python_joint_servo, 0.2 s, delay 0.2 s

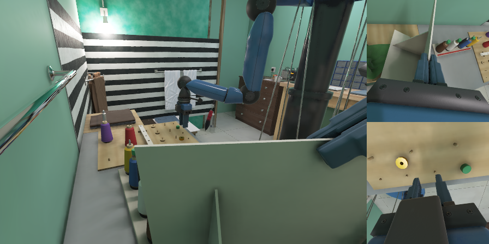R joints 62 -6 110 0 -103 -39, 230 -493 72, 1 0 -100, -39 -92 0, 33. L joints 5 39 85 40 -95 147, 710 133 353, 41 -60 -69, -70 -69 18, 7. Torso joints 760. Base. Camera 937 132 443, -70 -62 -36, -67 74 2
right.servo_j([1.079, -0.113, 1.913, 0.006, -1.795, -0.676])
right.gripper.move(0.033)
left.servo_j([0.095, 0.673, 1.479, 0.694, -1.653, 2.571])
left.gripper.move(0.007)
torso.move(0.760)
base.move(0.000, 0.000, 0.000)

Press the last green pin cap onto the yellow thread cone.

right.servo_j([1.099, -0.110, 1.906, -0.002, -1.788, -0.698])
left.servo_j([0.095, 0.672, 1.482, 0.694, -1.655, 2.573])
left.gripper.move(0.000)
